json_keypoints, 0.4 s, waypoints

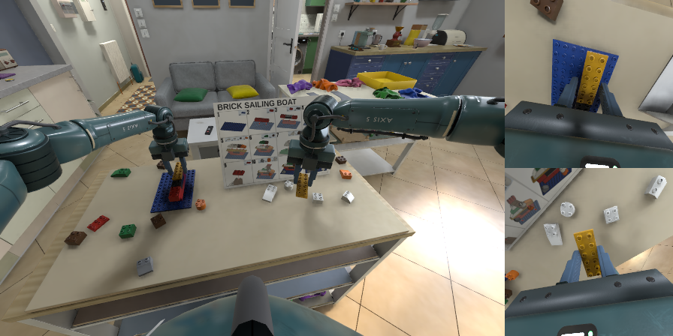R 499 -149 130, 1 1 -100, -24 -97 -1, 30. L 615 272 68, 0 0 -100, 17 -99 0, 40. Base. Head 0 40. Camera 115 0 502, 76 0 -64, 0 -100 0
{"right": {"points": [498.0, -149.5, 250.4, 504.9, -124.4, 130.6, 492.7, -173.3, 130.2]}, "left": {"points": [614.5, 271.9, 188.0, 619.7, 241.9, 68.1, 609.6, 301.5, 68.0]}, "base": [0.0, 0.0, 0.000], "head": [0.000, 0.701]}

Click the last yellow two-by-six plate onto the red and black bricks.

{"right": {"points": [497.8, -149.6, 250.8, 501.1, -139.2, 130.9, 496.2, -158.7, 130.7]}, "left": {"points": [614.3, 271.5, 202.0, 619.3, 241.3, 82.1, 609.7, 301.0, 81.9]}, "base": [-0.1, 0.0, 0.000], "head": [-0.001, 0.702]}
